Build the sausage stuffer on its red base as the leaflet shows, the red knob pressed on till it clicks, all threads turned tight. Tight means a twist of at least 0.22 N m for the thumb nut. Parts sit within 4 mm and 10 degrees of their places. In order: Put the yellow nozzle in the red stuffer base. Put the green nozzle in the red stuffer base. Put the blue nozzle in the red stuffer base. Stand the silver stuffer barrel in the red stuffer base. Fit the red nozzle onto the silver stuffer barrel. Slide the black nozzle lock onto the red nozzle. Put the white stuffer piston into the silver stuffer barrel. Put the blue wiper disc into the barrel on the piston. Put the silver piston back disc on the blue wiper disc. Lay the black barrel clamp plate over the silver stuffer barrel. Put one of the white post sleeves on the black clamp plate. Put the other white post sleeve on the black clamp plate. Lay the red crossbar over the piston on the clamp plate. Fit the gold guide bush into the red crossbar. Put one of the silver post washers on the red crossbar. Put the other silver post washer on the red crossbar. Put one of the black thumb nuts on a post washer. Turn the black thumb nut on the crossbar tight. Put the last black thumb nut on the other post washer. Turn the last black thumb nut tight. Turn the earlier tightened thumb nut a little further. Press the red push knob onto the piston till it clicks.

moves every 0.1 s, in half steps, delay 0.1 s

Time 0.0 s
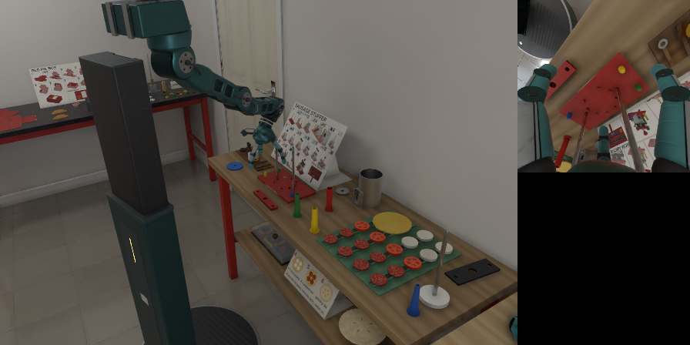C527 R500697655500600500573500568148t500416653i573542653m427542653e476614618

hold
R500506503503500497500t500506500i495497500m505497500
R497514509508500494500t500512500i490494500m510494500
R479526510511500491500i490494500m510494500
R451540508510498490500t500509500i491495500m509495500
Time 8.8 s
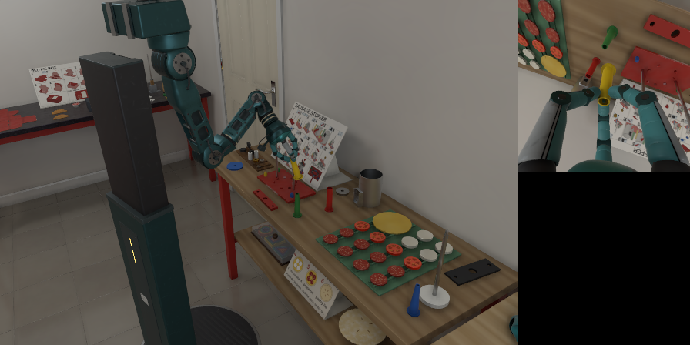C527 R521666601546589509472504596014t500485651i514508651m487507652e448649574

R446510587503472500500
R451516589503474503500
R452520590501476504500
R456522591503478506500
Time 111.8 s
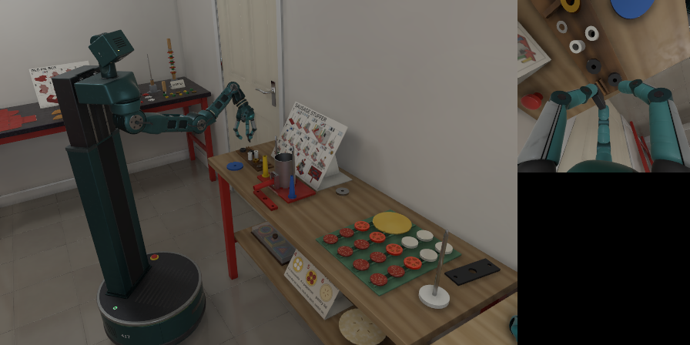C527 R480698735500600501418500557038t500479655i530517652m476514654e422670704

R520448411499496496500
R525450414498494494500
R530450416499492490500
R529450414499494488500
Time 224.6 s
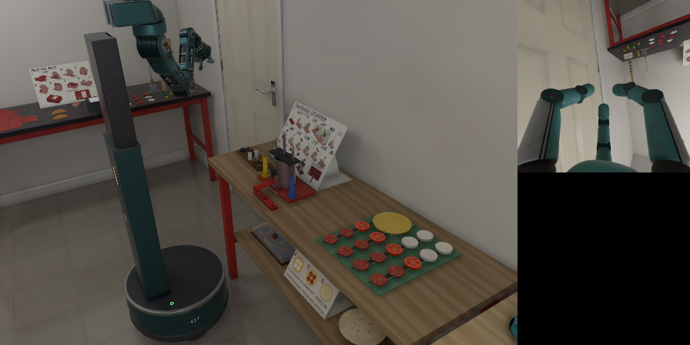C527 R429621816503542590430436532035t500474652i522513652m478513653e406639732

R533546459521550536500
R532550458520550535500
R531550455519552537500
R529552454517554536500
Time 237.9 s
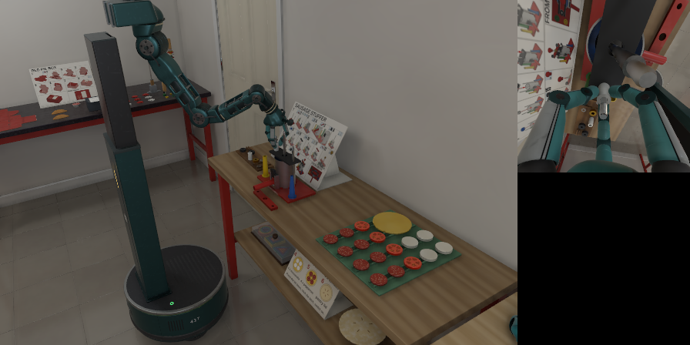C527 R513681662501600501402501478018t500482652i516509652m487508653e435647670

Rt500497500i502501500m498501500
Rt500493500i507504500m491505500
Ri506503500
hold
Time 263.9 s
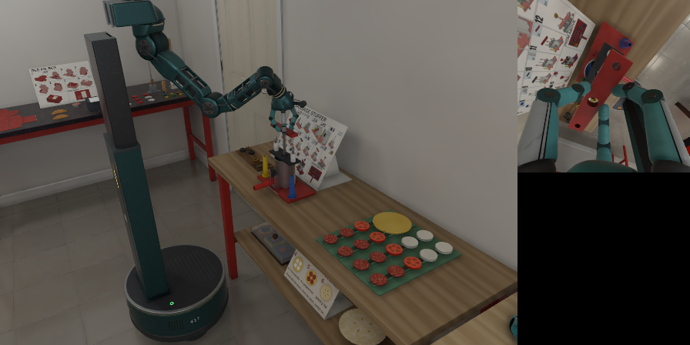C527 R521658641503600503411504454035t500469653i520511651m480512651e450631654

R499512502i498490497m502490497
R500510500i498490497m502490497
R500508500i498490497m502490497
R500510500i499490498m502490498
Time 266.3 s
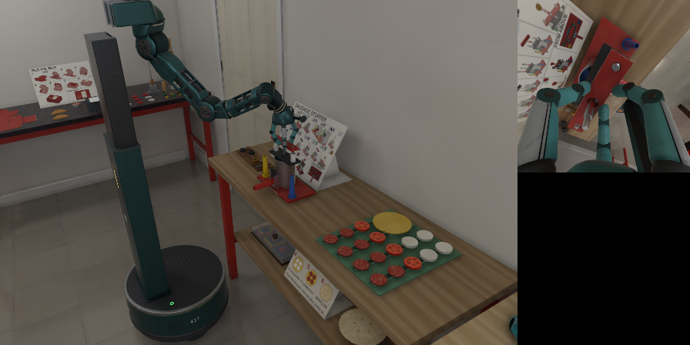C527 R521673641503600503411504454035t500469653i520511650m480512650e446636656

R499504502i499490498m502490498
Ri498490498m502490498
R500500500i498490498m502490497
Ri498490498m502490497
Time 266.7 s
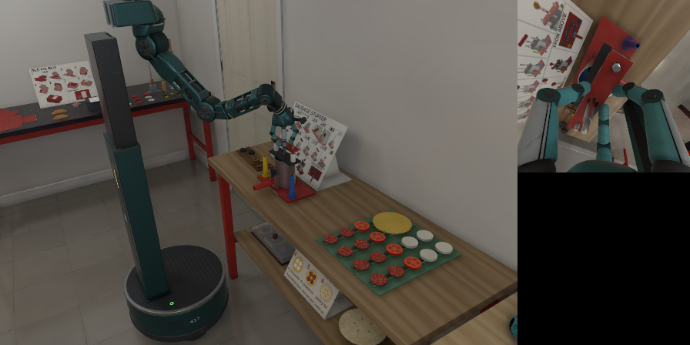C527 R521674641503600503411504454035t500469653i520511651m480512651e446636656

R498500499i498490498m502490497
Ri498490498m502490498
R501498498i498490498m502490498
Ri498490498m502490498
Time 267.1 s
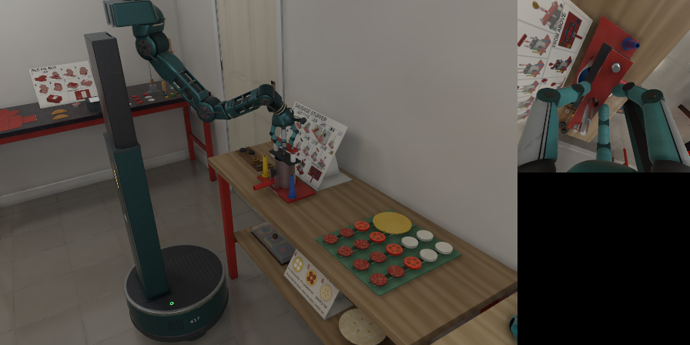C527 R521674641502600503411504454035t500469653i520511651m480512651e446636656

R503498499i498490498m502490498
R502498501i498490498m502490498
R501498503i498490497m502490497
R499500502i498490497m502490497
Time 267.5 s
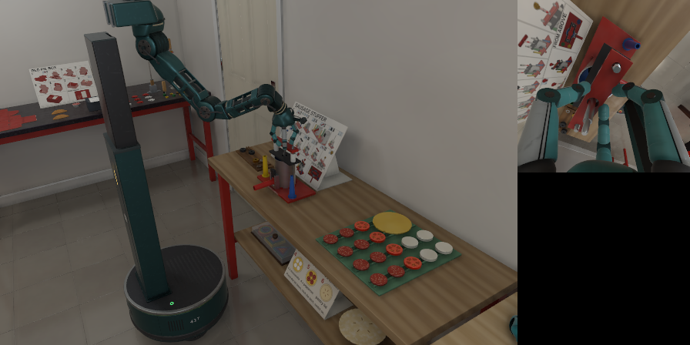C527 R521674641503600503411504454035t500469653i520511651m480512651e446636656

R497500501i498490497m502490497
Ri499490498m502490498
R496498498i499490498m502490498
R498502499i498490498m502490498
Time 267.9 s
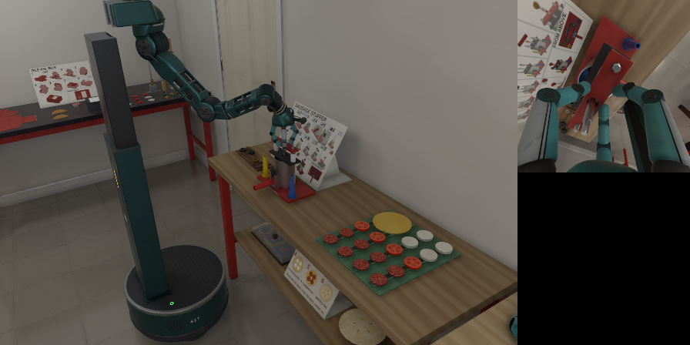C527 R521674641503600503411504454035t500469653i520511650m480512651e445636656

R500506500i498490498m502490497
R502508501i498490498m502490497
R500506500i498490498m502490497
R500506500i498490498m502490498
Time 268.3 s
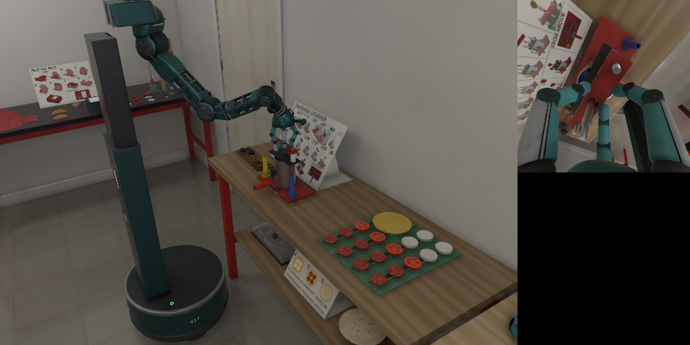C527 R521675641503600503411504454035t500469653i520511651m480512650e445636656

R500506500i498490498m502490498
R500504500i498490498m502490498
Ri498490498m502490498
Ri498490498m502490498
Ri498490498m502490498
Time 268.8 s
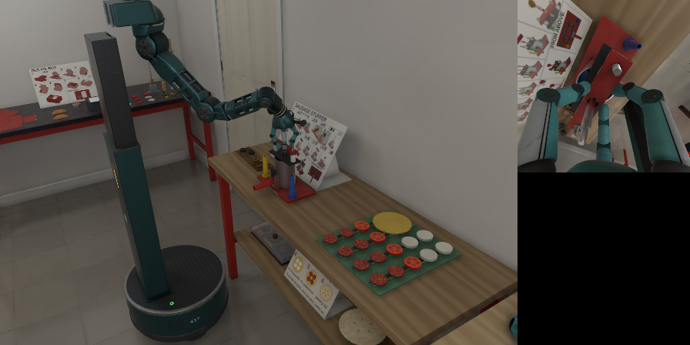C527 R521676641503600503411504454035t500468653i520512651m480512651e445637656

Rt500518494i498492498m502492498
Rt500508498i505496501m495496501
Rt500487504i523509506m477509506
R500502500t500466504i536519506m464519506
Rt500458502i545525502m457525503
Rt500461496i534519497m464521496
Rt500477495i523513495
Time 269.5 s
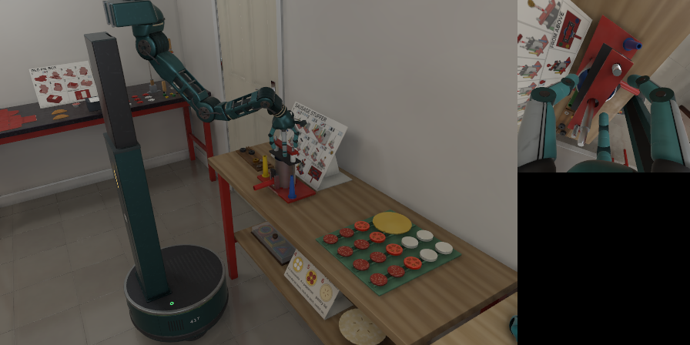C527 R521676641503600503411504454116t500433657i557533657m443533658e445637656

Rt500491497m489506496
Rt500495499i505503498
Rt500499499
R500492500t500511500i496498500m504498500
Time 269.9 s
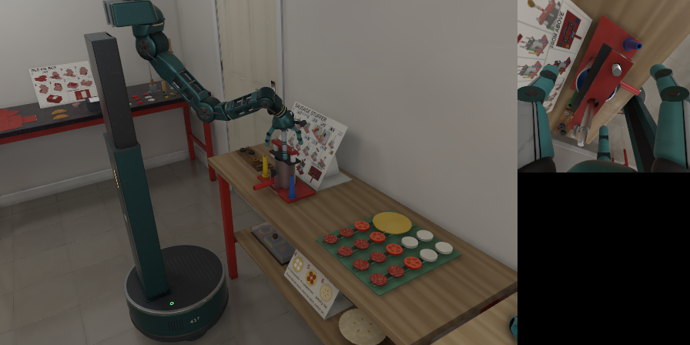C527 R521676641503600503411504454148t500417653i573542653m427542653e445637656

R500474500t500515500i491495500m509495500
R500454500i490494500m510494500
R500436500t500506499i491495499m509495499
R500430500t500503499i491495499m509495499
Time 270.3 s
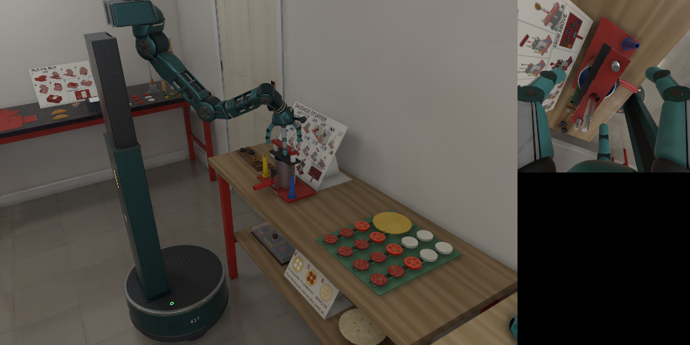C527 R521669641503600503411504454127t500431653i563537653m437537653e447635655

R500438500t500503500i491495500m509495500
R500458500t500504500i490494500m510494500
R500482500t500506500i489494500m511494500
Rt500507500i496498500m504498500
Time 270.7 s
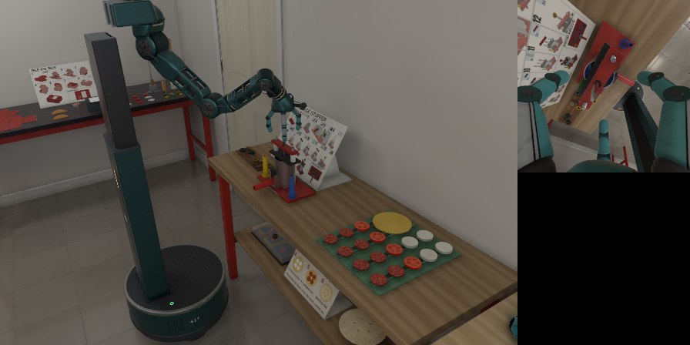C527 R521658641503600503411504454104t500436653i551529652m449529653e450631654

R499500502t500508500i496497500m504498500
Rt500508500m502499500
Rt500499500i494497500m506497500
Rt500497500i499499500m502499500
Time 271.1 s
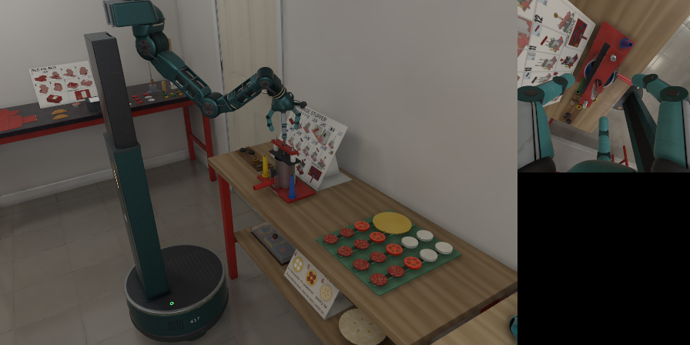C527 R521658641503600503411504454092t500445653i546527652m453527653e450631654

Rt500502500
R497504505t500509500i497498500m503498500
R489512517t500512500i491495498m508495498
R476520532t500512498i490494495m510494495
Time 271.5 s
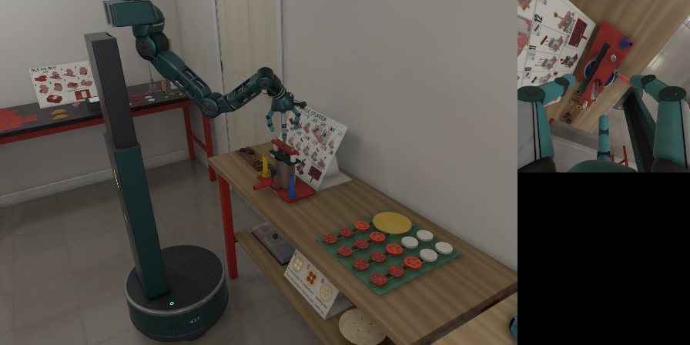C527 R520658642503600503411504454086t500448653i544526652m456526653e449633655

R459522551t500512492i490494491m510494491
R445522564t500512488i490494486m511494486
R438524573t500511486i496498493m504498493
R440530579t500504494i496498494m504498494
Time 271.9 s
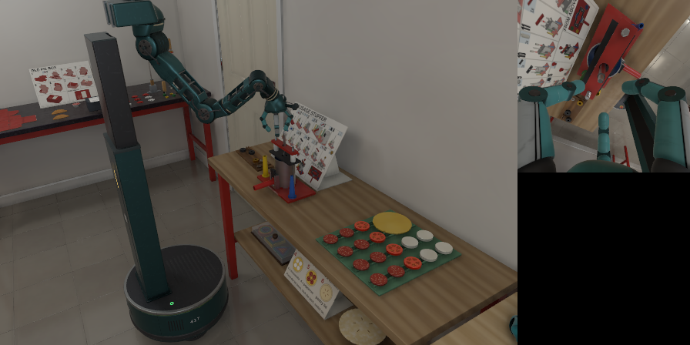C527 R511663654503600503411504454054t500463643i530517641m470517641e439643664

R448540581i497499497m502499497
R458548582502496501500t500499501
R466556580502492501500t500501499
R472562578499482502500t500502497
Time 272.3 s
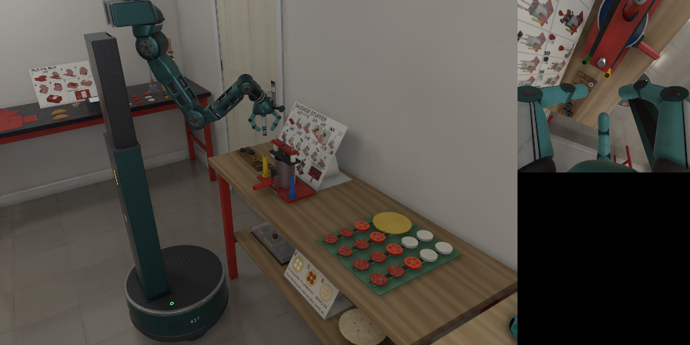C527 R500673672503600504412504452048t500466639i527516637m473516637e427651673

R474566577497470501500t500502500i498499499m501499499
R474568577497462501500t500503500i495497497m505497497
R476570574499456502500t500501499i501500500m500500499
R478574570500454500500m499501501
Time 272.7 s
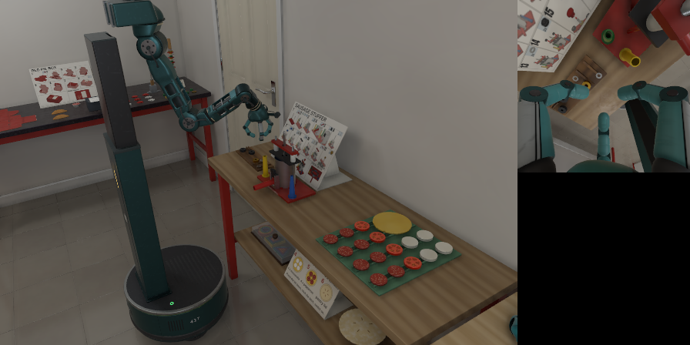C527 R494689691501600502429502429042t500469638i524514635m475514635e419655679

R479580564498454499500i503502501
R481578553497460501500
R485570540499470502500
R491558525500480500500
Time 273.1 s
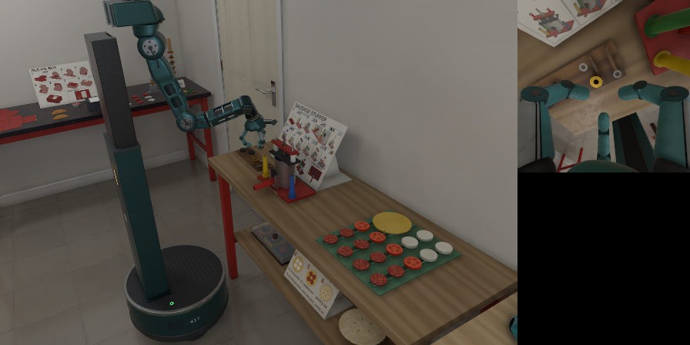C527 R490706703500600500454499411046t500469637i527516636m473516637e417655681

R496542512501488498500
R498528504
R498516499502498501500
R500508500
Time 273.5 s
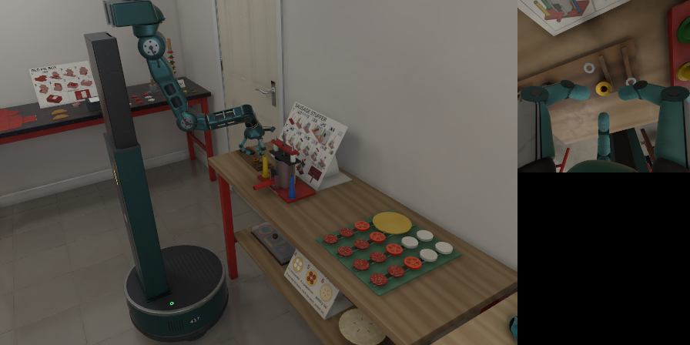C527 R489713705500600500459500409046t500469637i527516636m473516637e416655682

hold
R500500500
hold
hold
hold
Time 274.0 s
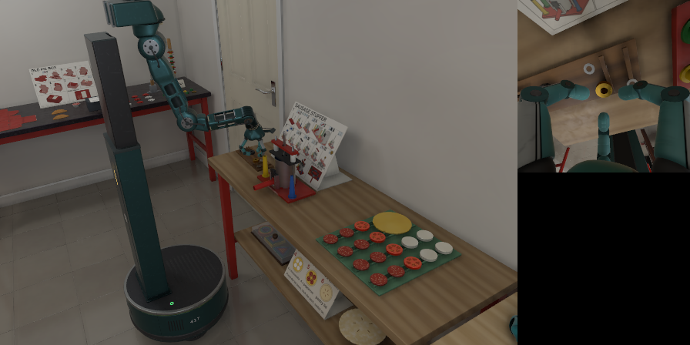C527 R489714705500600500459500409046t500469637i527516636m473516637e417655682

R498514499
R498528499
R498534499
R500532500
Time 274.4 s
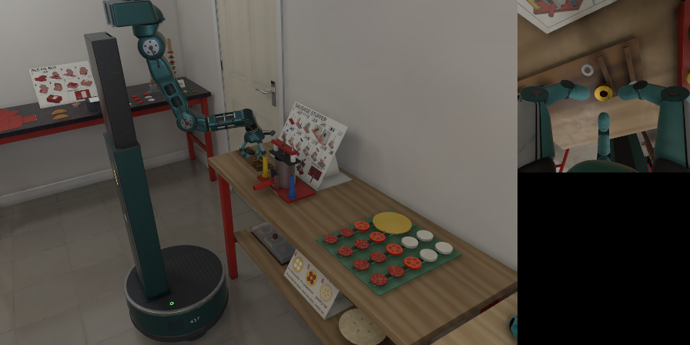C527 R489719705499600500459500409046t500469637i527516636m473516637e417655682

R500524500
R499514502
R499506502
R500502500
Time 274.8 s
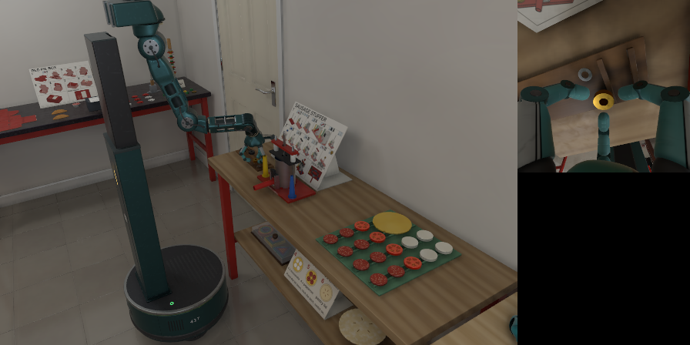C527 R489722705500600500459500409046t500469637i527516636m473516637e417655682

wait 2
Rt500502500i498499500m503498500
Rt500504500i496498500m505497500
hold
Rt500505500i496498501m505497500
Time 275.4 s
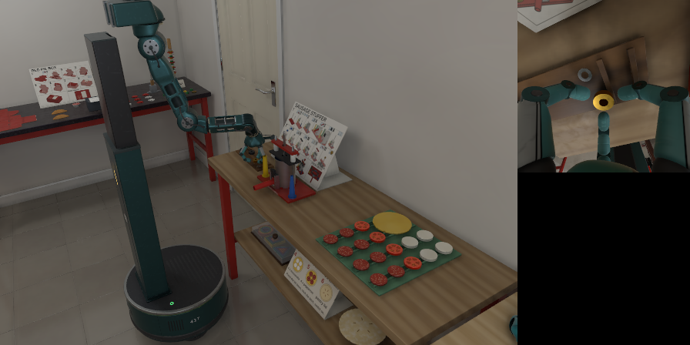C527 R489722705500600500459500409040t500471636i525515636m476514637e417655682

Rt500504500i496498500m505497500
Rt500504500i496498500m505497500
Rt500503500i495497500m505497500
Rt500503500m505497500
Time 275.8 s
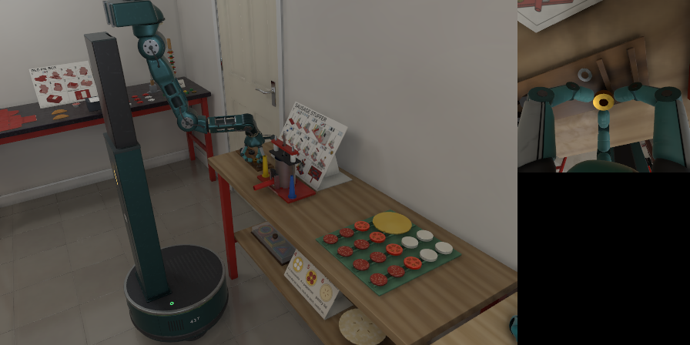C527 R489722705500600500459500409029t500476637i520512636m482510637e417655682

Rt500503500i496498500m502499500
Rt500499499i499499499m502499498
Rt500501498i496498497m504498496
Rt500503497i494496496m507496495
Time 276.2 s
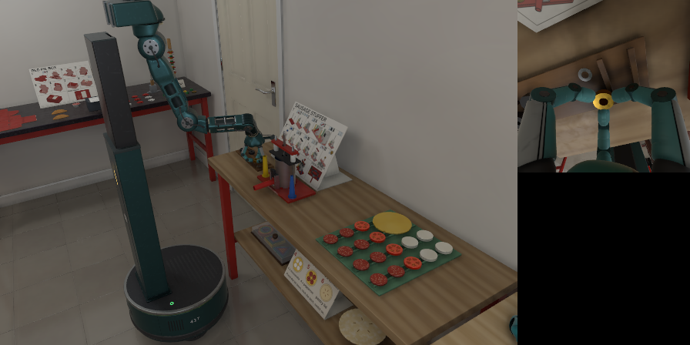C527 R489722705500600500459500409026t500477637i519511637m483510637e417655682

R500496500t500503498i496497497m505497497
R500482500
R500462500
R503440495500504500500
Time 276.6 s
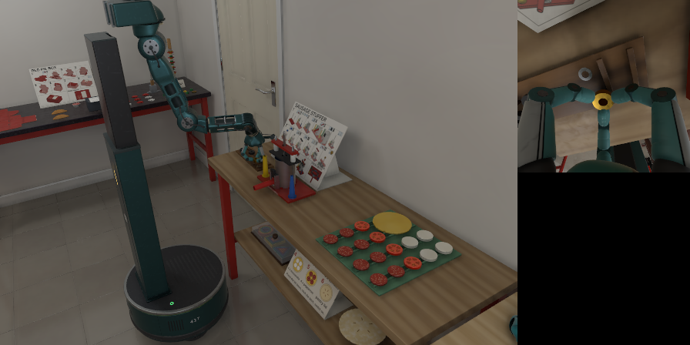C527 R489718705500600500459500409025t500477636i518510636m484509636e416655682

R508424486500506500500
R517412473500510500500t500503499
R524406463500512500500t500504498i495497497m505497497
R531408455499514502500i494496496m506496496
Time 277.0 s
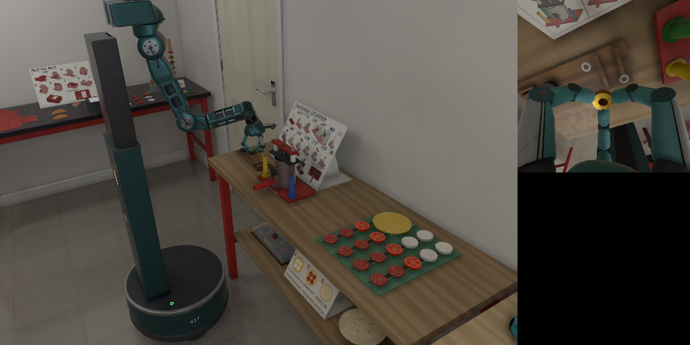C527 R492702700501600501454501411025t500477636i518510636m484509636e419655680

R533408452499518502500m506496497
R532410449499520502500
R533412447500520500500m506496497
R534414446500520500500i496497497m505497497
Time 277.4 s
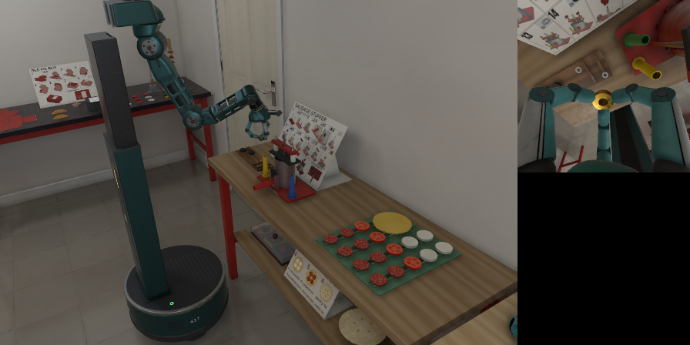C527 R498682689500600501442501419024t500477636i518510636m484509636e429651677

R535414444499520502500t500502499i497497498m504497498
R536416442499520502500i497497498m504497498
R538422438500520500500i496497498m504497498
R540428430500518500500i496497498m504497497
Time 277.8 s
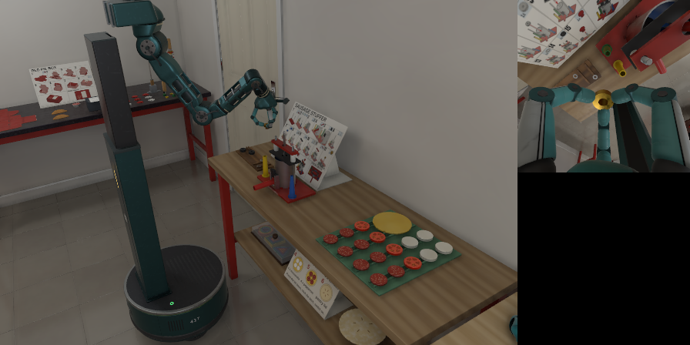C527 R507661675500600501429501430025t500477636i518510636m484509636e442643671

R541434424500516500500
R544446419498516499500
R543464416498514499500
R538490421500512500500
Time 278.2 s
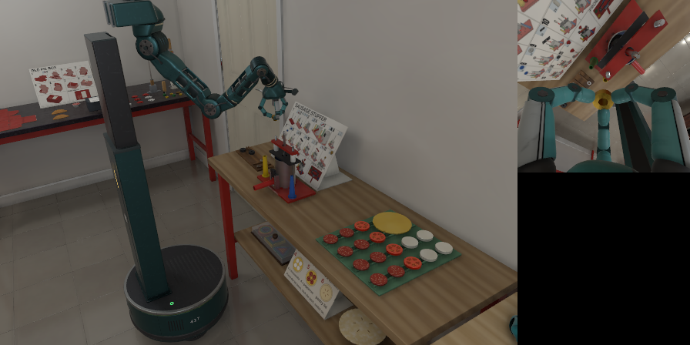C527 R516650657500600501421501439025t500477636i518511636m484509636e452632661

R531512433500508500500t500503498i495496497m505496497
R520524459498504499500t500504498i495496496m505496496
R509528482i494495496m506495496
R502522496t500503499i496496498m504496497
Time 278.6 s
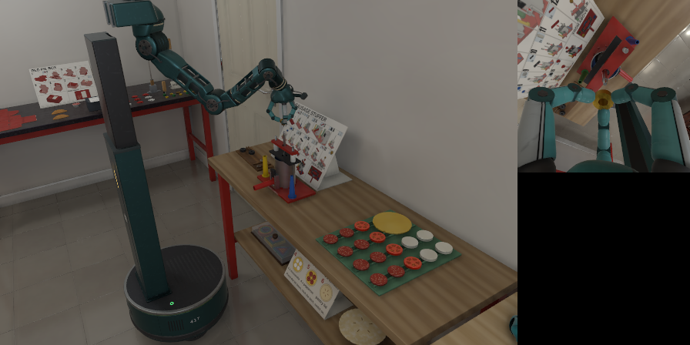C527 R521653647499600501418500442024t500477636i518510635m484509636e453629656

R500514500t500502499i497497498m503497498
Ri497497498m503497498
Ri497497498m503497498
Ri497497498m503497498
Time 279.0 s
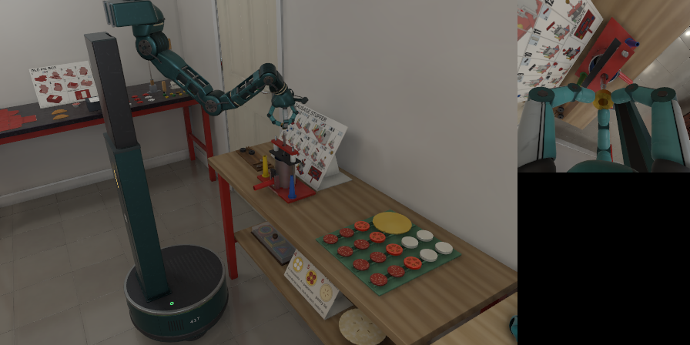C527 R521656647500600500418500442025t500477636i518511636m484509636e452630656

R499500502i497497498m503497498
R499500502i497496498m503496498
Ri497496498m503496498
Ri497496498m503496498
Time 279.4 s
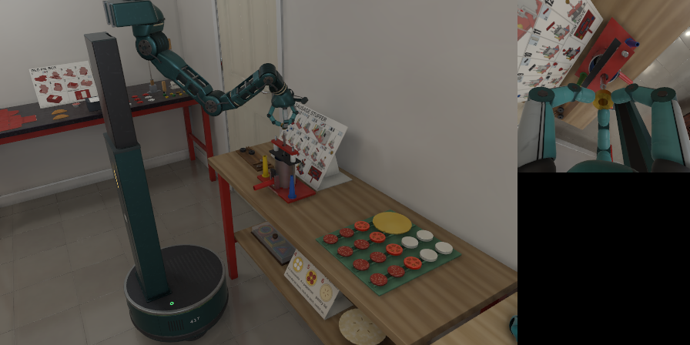C527 R521656647500600500418500442025t500477636i518510636m484509636e452630657

Ri497496498m503496498
Ri497496498m503496498
Ri497496498m503496498
R500500500i497496498m503496498
R497510501501500498500i497496498m503496498
R497520501i497496498m503496498
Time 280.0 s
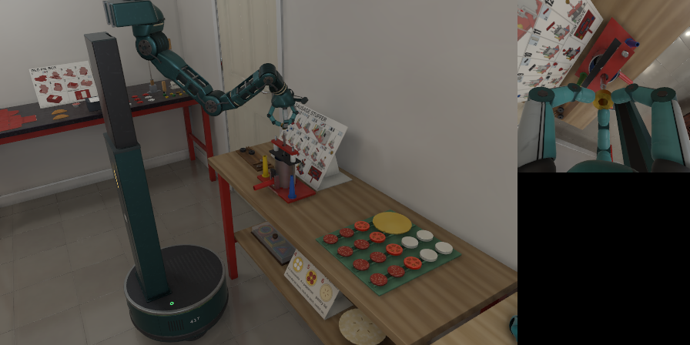C527 R521657647501600501418501442025t500477636i518510636m484509636e452631657

R498522499501500498500i497496498m503496498
R498518499i497496498m503496498
R500514500i497496498m503496498
R501508503i497496498m503496498
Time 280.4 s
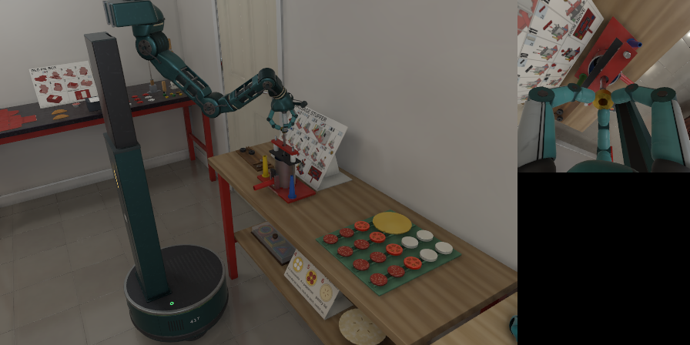C527 R521661647501600501418502442025t500477636i518510636m484509637e450632657

Ri497496498m503496497
R500500500i497496498m503496497
Ri497496498m503496497
Ri497496498m503496498
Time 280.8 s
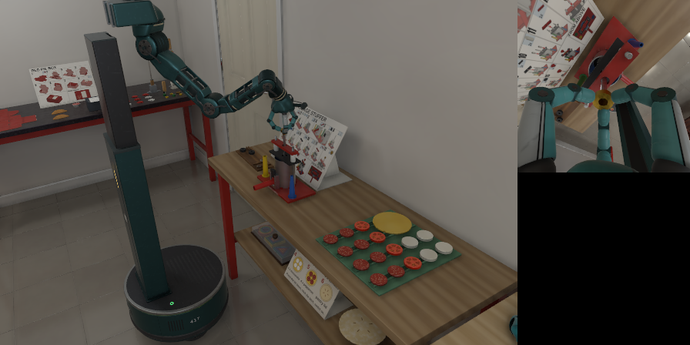C527 R521662647501600501418502442025t500477636i518511636m484509636e450633657

Ri497496498m503496498
Ri497496498m503496498
Ri497496498m503496498
Ri497496498m503496498
Rt500503499i497496498m503496498
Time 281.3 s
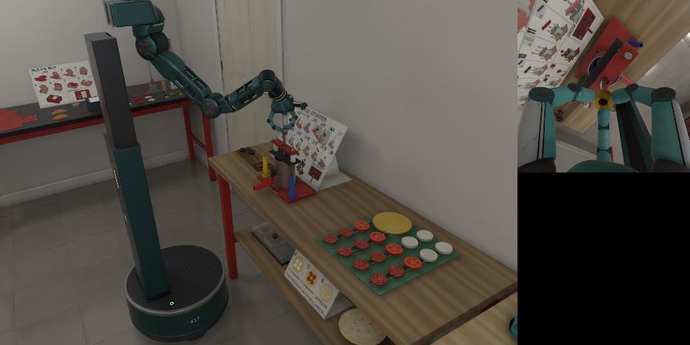C527 R521662647501600501418502442025t500477636i518511636m484509636e450633657

Ri497496498m503496498
Ri497496498m503496498
R499500502t500503498i497496498m503496498
R499502502499500497500i497496498m503496498
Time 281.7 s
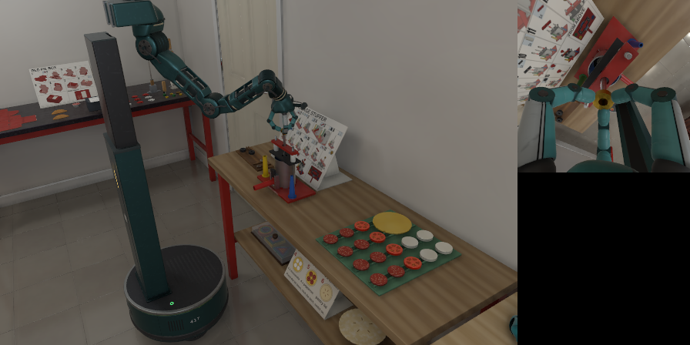C527 R521662647501600501418502442025t500477636i518511636m484509636e450633657

R499506502i497496498m503496497
R498506499i497496498m503496498
R500504500i497496498m503496498
Ri497496498m503496498
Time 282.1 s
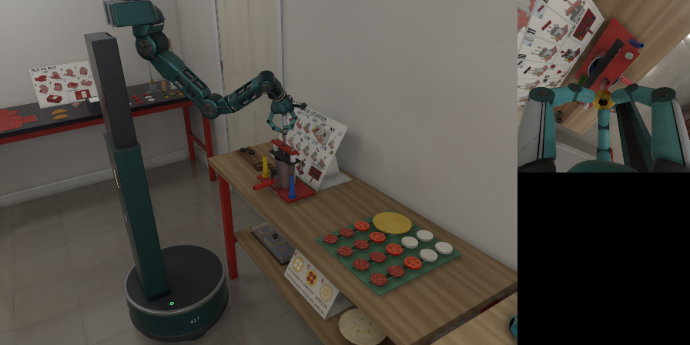C527 R521663647503600501418503442025t500478636i518511636m484509636e449634657

R502500501i497496498m503496498
R503500504i497496498m503496498
R498500504i497496498m503496498
R493500501i497496498m503496498
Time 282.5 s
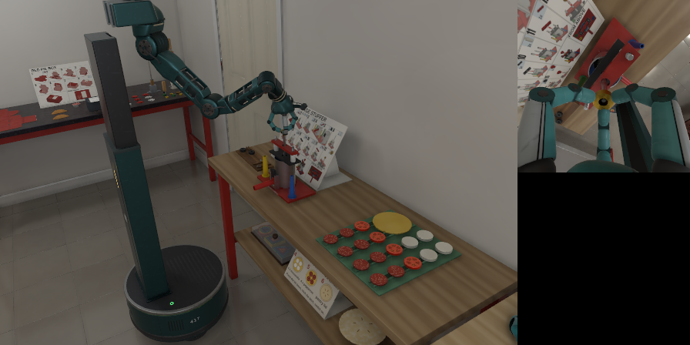C527 R521663647503600501419502442025t500478636i518511636m484509637e449634658

R495500497i497496498m503496497
R498500495i497496498m503496497
R503500495i497496498m503496497
R506500497i497496498m503496497
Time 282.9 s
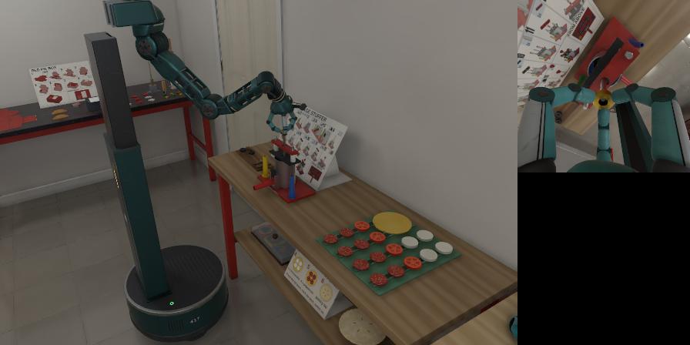C527 R520663646502600501419503442025t500478635i518511636m484509636e449634657

R505498503i497496498m503496498
R501498507i497496498m503496498
R496500507i497496498m503496498
R494502503i497496498m503496498
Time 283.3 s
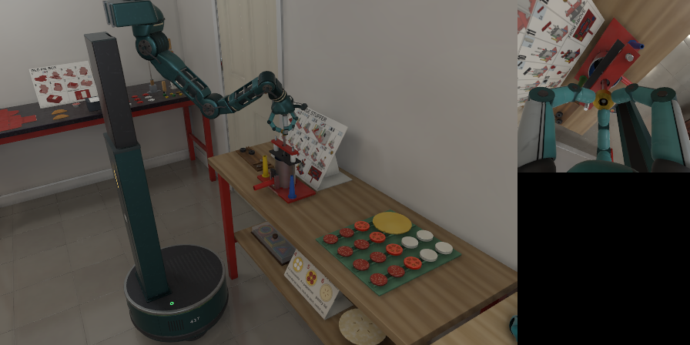C527 R521663647503600501418503442024t500478635i518510636m484509636e449634658

R496504498t500503499i495497497m506497497
R500506496
R500506496
R499506497
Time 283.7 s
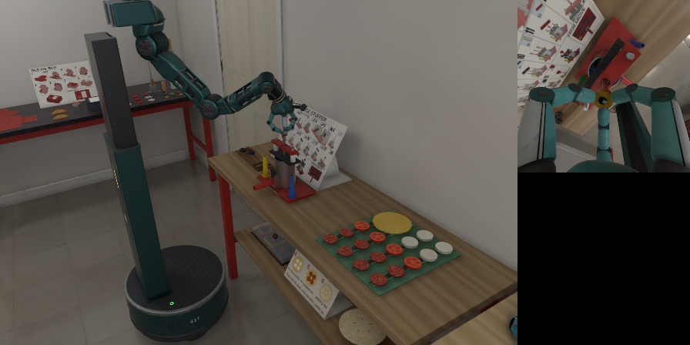C527 R521664647503600501419503442024t500478636i518510636m485509636e449634658

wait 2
Rt500504498i494497497
Ri495497497
R500502500t500503499
R500512500t500504498
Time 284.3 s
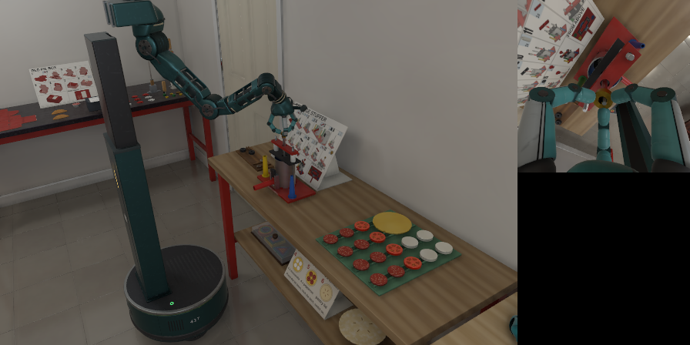C527 R521665647503600501419503442024t500478636i518510636m485509636e448634658

R500522500i494496496m506496496
R498530499t500505498i493496496m507496496
R498540499
R498546499
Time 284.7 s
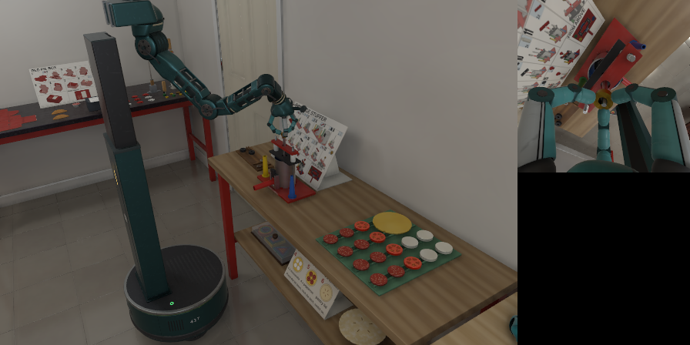C527 R521666647505600501419504442025t500478632i519511636m484509636e448635658

R498550499
R501538498
R501510498
Rt500503499i494497497m506497496
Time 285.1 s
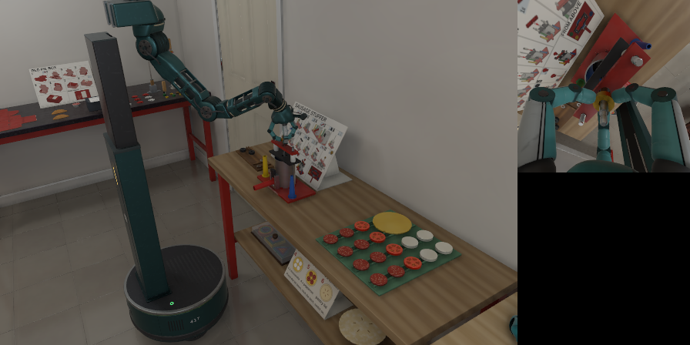C527 R521674647502600501418502442024t500479635i519511636m484509637e446637658

hold
hold
Rm506497497
hold
